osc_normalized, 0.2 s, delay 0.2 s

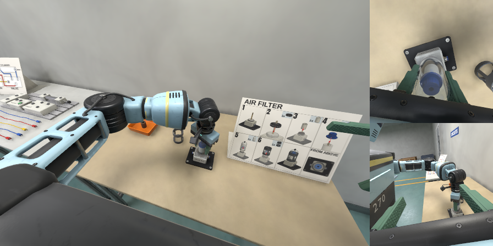R 342 -231 1226, 6 100 -7, 99 -5 9, 110. L 491 37 947, 0 0 -100, 53 85 0, 50. Base. Head 15 42. Camera 140 22 1409, 71 20 -67, 26 -96 0

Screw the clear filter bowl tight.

[0.000, 0.000, 0.000, 0.000, 0.000, 0.000, -1.00, 0.000, 0.000, 0.000, 0.000, 0.000, 0.000, -0.19, 0.000, 0.000, 0.000, 0.000, 0.000]
